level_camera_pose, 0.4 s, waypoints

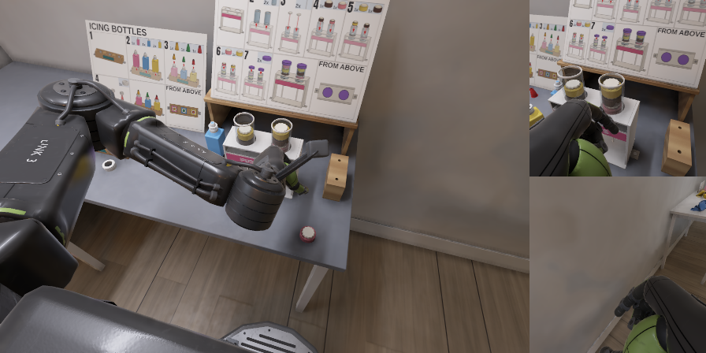R 567 345 284, -4 80 60, 100 0 6, 26, tips 15 18 124, 15 75 126, 6 43 74, -10 40 66, -21 39 59. L 63 429 332, 54 80 26, 39 4 -92, 40, tips 15 -9 124, 15 -85 125, 7 -44 74, -10 -40 66, -21 -39 60. Base. Head 15 52. Camera 1393, 0 79 61, 100 0 0
R642586321496580560600500506026t500500500i500500500m500500500r500500500l500500500 L516607333554580526539504408040t500500500i500500500m500500500r500500500l500500500 B500500500 E500500

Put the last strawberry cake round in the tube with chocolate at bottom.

Rt500499500m499500500 L519633314559579518529501404040 E501500
